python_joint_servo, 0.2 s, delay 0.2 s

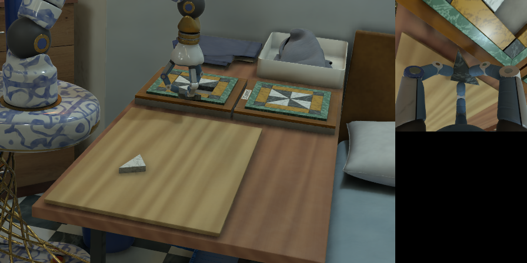R joints -64 30 -46 112 27 50 -2, 434 187 71, 0 -1 -100, 100 10 0, 33, tips 0 -24 132, 21 12 132, -21 12 132. Torso joints 466. Base. Camera 831 -1498 723, -19 90 -40, 97 24 7
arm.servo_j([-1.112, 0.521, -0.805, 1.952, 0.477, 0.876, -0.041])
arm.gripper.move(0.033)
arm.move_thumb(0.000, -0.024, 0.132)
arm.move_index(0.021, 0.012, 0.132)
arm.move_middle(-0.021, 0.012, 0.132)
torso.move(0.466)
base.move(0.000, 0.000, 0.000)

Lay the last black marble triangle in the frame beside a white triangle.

arm.servo_j([-1.234, 0.691, -0.814, 1.709, 0.587, 1.004, 0.399])
arm.gripper.move(0.017)
arm.move_thumb(0.000, -0.021, 0.130)
arm.move_index(0.017, 0.010, 0.129)
arm.move_middle(-0.016, 0.010, 0.130)
